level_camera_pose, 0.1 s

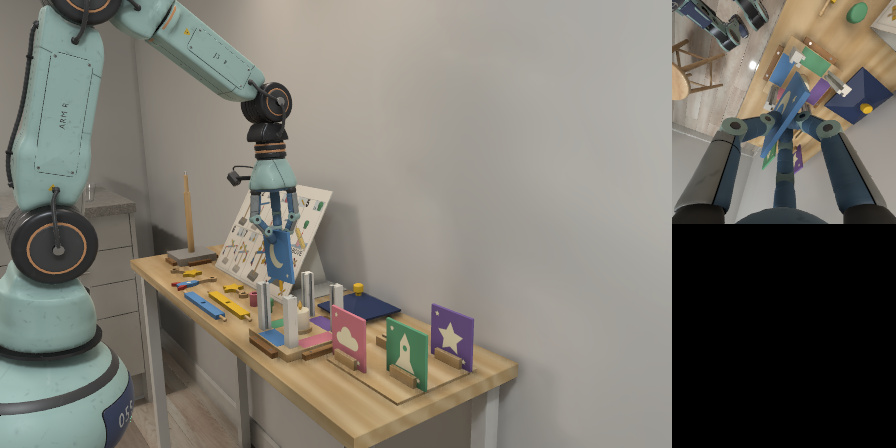R -118 238 1008, 5 100 -6, 81 -1 58, 1, tips 0 -11 146, 6 5 145, -4 5 146. Base. Camera 462, 0 21 98, 100 2 0
R471559502505600494581499558001t500500500i500500500m500500500 B500500500

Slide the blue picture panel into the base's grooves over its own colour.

R469560502504600494581500558033t500528482i470481471m528481471
